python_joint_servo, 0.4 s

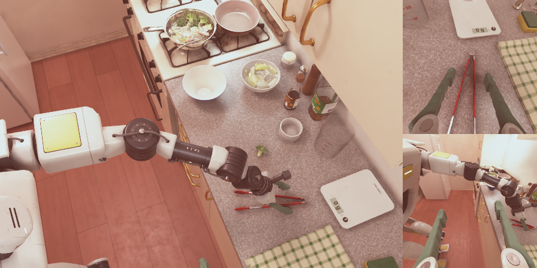R joints 77 63 -20 132 -55 33 -105, 426 -161 362, 5 94 -35, 98 2 19, 124. L joints 108 -3 -97 36 -40 -11 -75, 869 -6 36, 60 -25 -76, -37 -93 1, 75. Torso joints 467. Camera 442 -288 1211, 18 47 -86, 93 -36 -1
right.servo_j([1.352, 1.108, -0.342, 2.300, -0.965, 0.573, -1.824])
right.gripper.move(0.124)
left.servo_j([1.891, -0.059, -1.699, 0.630, -0.702, -0.190, -1.316])
left.gripper.move(0.075)
torso.move(0.467)

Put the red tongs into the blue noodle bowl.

right.servo_j([1.350, 1.108, -0.341, 2.300, -0.964, 0.574, -1.824])
left.servo_j([1.870, -0.088, -1.712, 0.569, -0.674, -0.178, -1.333])
left.gripper.move(0.056)
